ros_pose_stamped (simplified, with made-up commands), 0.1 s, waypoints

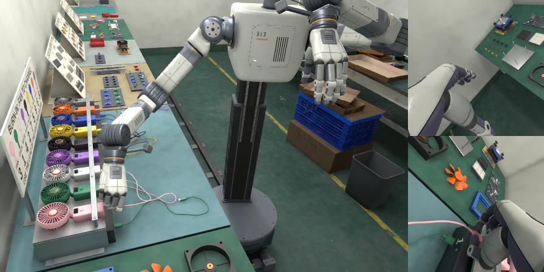R 616 -528 95, 17 -22 -96, 95 31 10, 2, tips 18 35 107, 18 58 108, 6 45 62, -10 43 56, -22 42 51. L 608 -16 497, 0 0 -100, -100 0 0, 96, tips 15 12 123, 21 -106 124, 4 -106 125, -13 -107 122, -28 -104 102. Base. Camera 1285 -321 791, -84 6 -54, 4 100 5
right_pose: {position: {x: 0.6157, y: -0.5285, z: 0.0948}, orientation: {x: 0.587, y: 0.797, z: -0.040, w: 0.137}}
right_gripper: {position: 0.0016}
right_thumb: {thumb_x: 0.0178, thumb_y: 0.0346, thumb_z: 0.1067}
right_index: {index_x: 0.0183, index_y: 0.0575, index_z: 0.1083}
right_middle: {middle_x: 0.0060, middle_y: 0.0449, middle_z: 0.0624}
right_ring: {ring_x: -0.0099, ring_y: 0.0430, ring_z: 0.0558}
right_little: {little_x: -0.0217, little_y: 0.0415, little_z: 0.0510}
left_pose: {position: {x: 0.6076, y: -0.0156, z: 0.4974}, orientation: {x: 0.707, y: -0.707, z: 0.000, w: 0.000}}
left_gripper: {position: 0.0960}
left_thumb: {thumb_x: 0.0151, thumb_y: 0.0120, thumb_z: 0.1231}
left_index: {index_x: 0.0211, index_y: -0.1057, index_z: 0.1242}
left_middle: {middle_x: 0.0040, middle_y: -0.1062, middle_z: 0.1253}
left_ring: {ring_x: -0.0125, ring_y: -0.1069, ring_z: 0.1216}
left_little: {little_x: -0.0281, little_y: -0.1044, little_z: 0.1022}
base: {forward: 0.0000, left: 0.0000, turn_left: 0.000}

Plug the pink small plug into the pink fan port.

right_pose: {position: {x: 0.6161, y: -0.5321, z: 0.0935}, orientation: {x: 0.588, y: 0.796, z: -0.040, w: 0.140}}
right_gripper: {position: 0.0000}
right_thumb: {thumb_x: 0.0188, thumb_y: 0.0436, thumb_z: 0.1017}
right_index: {index_x: 0.0203, index_y: 0.0495, index_z: 0.1033}
right_ring: {ring_x: -0.0101, ring_y: 0.0433, ring_z: 0.0556}
right_little: {little_x: -0.0212, little_y: 0.0411, little_z: 0.0514}
left_pose: {position: {x: 0.6069, y: -0.0155, z: 0.4974}, orientation: {x: 0.707, y: -0.707, z: 0.000, w: 0.000}}
base: {forward: 0.0000, left: 0.0000, turn_left: -0.001}
